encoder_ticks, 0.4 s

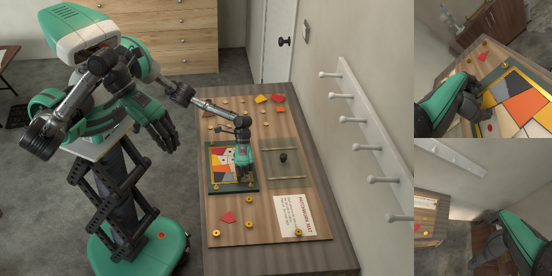R joints 124 44 -71 66 -99 104 -160, 508 -306 640, 0 0 -100, 100 0 0, 96, tips 15 -12 123, 21 106 124, 4 106 125, -13 107 122, -28 104 102. L joints 29 28 -23 79 64 -72 -52, 517 182 51, -1 0 -100, -45 89 0, 30, tips 14 -16 124, 15 -78 125, 6 -43 74, -10 -40 66, -21 -39 59. Torso joints 389. Base. Camera 1012 -924 1319, -38 65 -66, 88 47 -4
3464,2547,1240,2795,917,3232,230,96,15,-12,123,21,106,124,4,106,125,-13,107,122,-28,104,102,2376,2369,1783,2945,2771,1226,1462,30,14,-16,124,15,-78,125,6,-43,74,-10,-40,66,-21,-39,59,389,0,0,2048

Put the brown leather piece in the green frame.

3464,2547,1240,2795,917,3233,230,96,15,-12,123,21,106,124,4,106,125,-13,107,122,-28,104,102,2380,2374,1784,2958,2771,1216,1473,41,14,-7,124,15,-86,125,6,-43,73,-10,-40,65,-21,-39,60,389,0,0,2048
